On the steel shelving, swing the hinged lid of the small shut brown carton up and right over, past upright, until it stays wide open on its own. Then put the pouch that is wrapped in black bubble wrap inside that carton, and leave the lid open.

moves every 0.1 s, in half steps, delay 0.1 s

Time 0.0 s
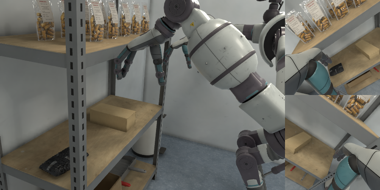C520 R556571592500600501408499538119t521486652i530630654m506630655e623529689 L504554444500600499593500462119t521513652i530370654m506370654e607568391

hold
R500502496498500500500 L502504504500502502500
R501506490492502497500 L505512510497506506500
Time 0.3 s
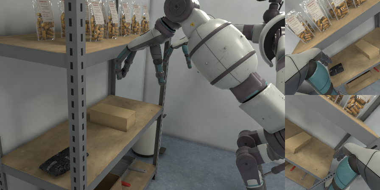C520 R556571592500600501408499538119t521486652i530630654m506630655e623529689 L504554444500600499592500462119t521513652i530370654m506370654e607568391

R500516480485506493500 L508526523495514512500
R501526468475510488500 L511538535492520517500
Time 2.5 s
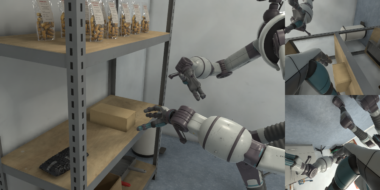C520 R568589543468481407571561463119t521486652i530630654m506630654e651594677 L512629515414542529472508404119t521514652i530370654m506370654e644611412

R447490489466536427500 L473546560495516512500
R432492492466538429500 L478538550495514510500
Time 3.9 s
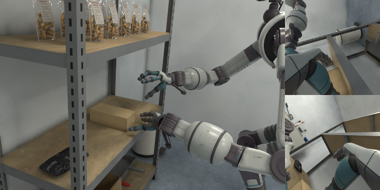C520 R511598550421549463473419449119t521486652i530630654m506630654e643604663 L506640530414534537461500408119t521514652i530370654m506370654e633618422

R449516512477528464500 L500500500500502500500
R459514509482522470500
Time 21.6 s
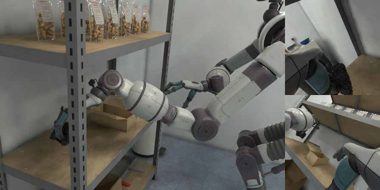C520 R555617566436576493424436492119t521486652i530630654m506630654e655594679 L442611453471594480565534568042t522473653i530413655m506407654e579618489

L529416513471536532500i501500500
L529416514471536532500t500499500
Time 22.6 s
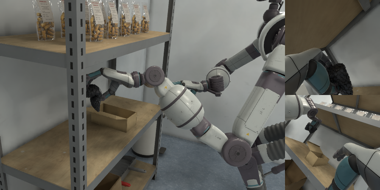C520 R555617566436576493424436492119t521486652i530630654m506630654e655594679 L459584482431571486569571514044t522474653i529412655m506406654e605630468

L550494617500532502500e524504478
L548494617502532500500
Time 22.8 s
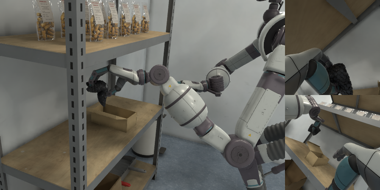C520 R555617566436576493424435492119t521486652i530630654m506630654e655594679 L464583494429570493570571506044t522474653i529412655m506406654e608631467

L544504616500536496500
L539512614499538492500
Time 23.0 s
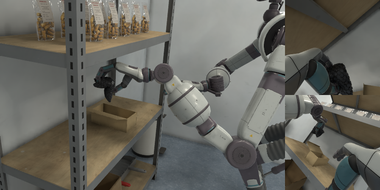C520 R555617566436576493424436492119t521486652i530630654m506630654e655594679 L469583507429570501570571498044t522474653i529412655m506406654e610632466

L531524607497540486500
L525534603498540480500
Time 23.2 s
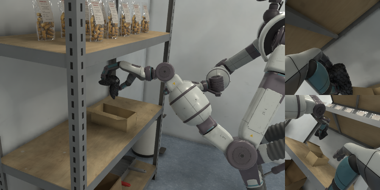C520 R555617566436576493424435492119t521486652i530630654m506630654e655594679 L473585519432573509572569488044t522474653i529412655m506406654e609631463

L516544590496536474500
L510554577495530469500
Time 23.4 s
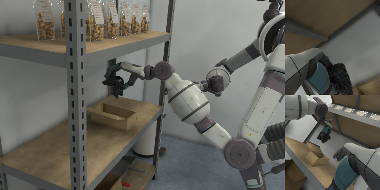C520 R555617566436576493424435492119t521486652i530630654m506630654e655594679 L476589529439578516574563477044t522474653i529412655m506406654e606628459

L499562558491522465500
L492568544489512465500
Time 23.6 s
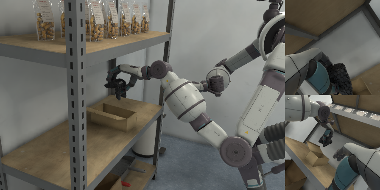C520 R555617566436576493424435492119t521486652i530630654m506630654e655594679 L477595537450584519578554468044t522474653i529412655m506406654e601626457

L489564531489506467500
L490558523488502471500
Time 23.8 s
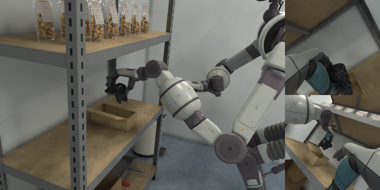C520 R555617566436576494424435492119t521486652i530630654m506630654e655594679 L477603541461591517583542464044t522474653i529412655m506406654e596623458

L491542513490502477500
L495528510493500485500
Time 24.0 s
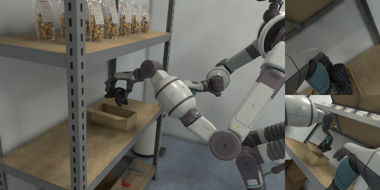C520 R555617566436576493424436492119t521486652i530630654m506630654e655594679 L476608542470595513586533462044t522474653i529412655m506406654e592622460

L496510504497500494500
L500504502
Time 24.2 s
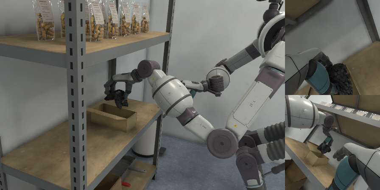C520 R555617566436576493424436492119t521486652i530630654m506630654e655594679 L476611543474596511588528461044t522474653i529412655m506406654e590621461

hold
hold
L498508500498500496500
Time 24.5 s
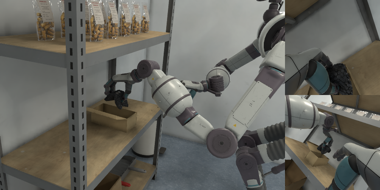C520 R555617566436576493424436492119t521486652i530630654m506630654e655594679 L476611543475596511588528461044t522474653i529412655m506406654e589620462

L494520499497502490500
L490534501493504483500
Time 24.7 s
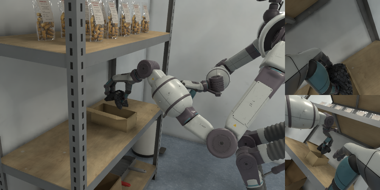C520 R555617566436576493424435492119t521486652i530630654m506630654e655594679 L476612543475596510588527461044t522474653i529412655m506406654e589620462

L488542501492504481500
L490546501493502483500
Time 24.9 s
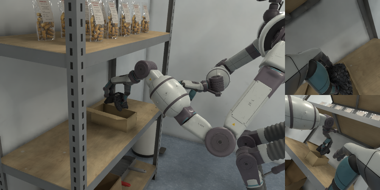C520 R555617566436576493424435492119t521486652i530630654m506630654e655594679 L475615543481598509589521459044t522474653i529412655m506406654e587619462

L492546501493502485500
L494544501495502490500
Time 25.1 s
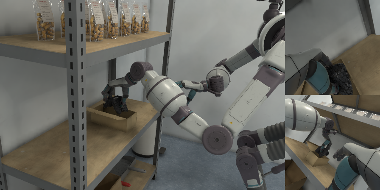C520 R555617566436576493424436492119t521486652i530630654m506630654e655594679 L474620543487599506590514458044t522474653i529412655m506406654e585618463

L496544502497500494500
L498546502498500496500
